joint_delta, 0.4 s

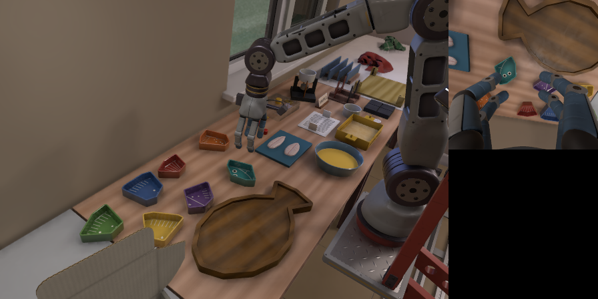R joints -21 8 113 0 59 -83, 703 160 207, 0 0 -100, -24 97 0, 63, tips 18 -44 147, 18 35 147, -18 35 147, -18 -35 147. Torso joints 388. Base. Camera 301 889 752, 45 -68 -58, -79 -60 8

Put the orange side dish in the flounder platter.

R561575453498471379474t500516500i500487500m500487500r500513500 B500500500
